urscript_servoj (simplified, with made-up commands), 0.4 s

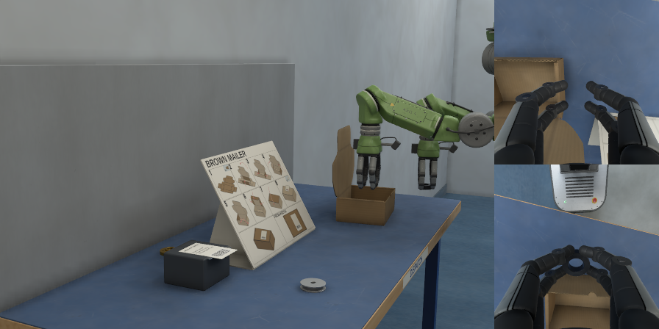R joints -34 -50 85 74 55 -141 -1, 327 -34 950, -1 0 -100, 2 100 0, 5, tips 20 -10 144, 18 11 144, -18 21 146, -18 -23 146. L joints -7 -10 76 46 57 -144 -36, 513 144 981, 0 0 -100, 17 99 0, 27, tips 18 22 147, 18 -21 147, -18 -21 147, -18 21 147. Torso joints 775. Base. Camera 498 2014 1350, 20 -96 -17, -98 -21 0
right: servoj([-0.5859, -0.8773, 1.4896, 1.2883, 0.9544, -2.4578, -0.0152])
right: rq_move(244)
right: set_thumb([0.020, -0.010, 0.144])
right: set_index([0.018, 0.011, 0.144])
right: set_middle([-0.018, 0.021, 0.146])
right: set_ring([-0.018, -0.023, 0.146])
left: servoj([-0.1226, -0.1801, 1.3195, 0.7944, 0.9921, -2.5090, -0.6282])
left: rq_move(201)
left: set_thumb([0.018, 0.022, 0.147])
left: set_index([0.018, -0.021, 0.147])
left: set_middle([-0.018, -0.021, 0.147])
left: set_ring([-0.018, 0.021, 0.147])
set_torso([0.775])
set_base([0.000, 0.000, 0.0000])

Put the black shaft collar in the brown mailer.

right: servoj([-0.4953, -0.4884, 1.4438, 0.9454, 0.9471, -2.4493, -0.0304])
right: rq_move(255)
right: set_thumb([0.019, 0.004, 0.137])
right: set_index([0.018, -0.012, 0.131])
right: set_middle([-0.018, -0.010, 0.131])
right: set_ring([-0.018, 0.011, 0.131])
left: rq_move(200)
left: set_index([0.018, -0.022, 0.147])
set_base([0.000, 0.000, -0.0002])
